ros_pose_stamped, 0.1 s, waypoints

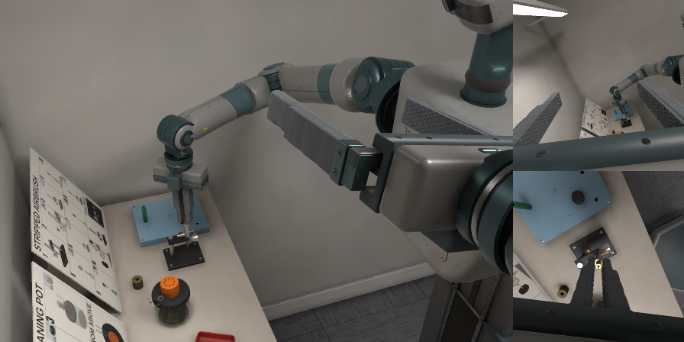R 455 -489 141, 0 0 -100, -80 60 0, 12. L 418 239 842, 7 -98 -16, -97 -3 -24, 128. Base. Camera 630 604 1078, -26 -77 -59, -95 32 0
right_pose: {position: {x: 0.4549, y: -0.4892, z: 0.1407}, orientation: {x: 0.446, y: -0.895, z: -0.001, w: 0.002}}
right_gripper: {position: 0.0125}
left_pose: {position: {x: 0.4185, y: 0.2393, z: 0.8418}, orientation: {x: 0.491, y: -0.582, z: 0.524, w: 0.380}}
left_gripper: {position: 0.1280}
base: {forward: 0.0000, left: 0.0000, turn_left: 0.000}

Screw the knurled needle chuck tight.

right_pose: {position: {x: 0.4549, y: -0.4887, z: 0.1445}, orientation: {x: 0.448, y: -0.894, z: -0.002, w: 0.000}}
right_gripper: {position: 0.0172}
left_pose: {position: {x: 0.4185, y: 0.2387, z: 0.8419}, orientation: {x: 0.491, y: -0.583, z: 0.525, w: 0.380}}
base: {forward: 0.0003, left: -0.0001, turn_left: 0.001}
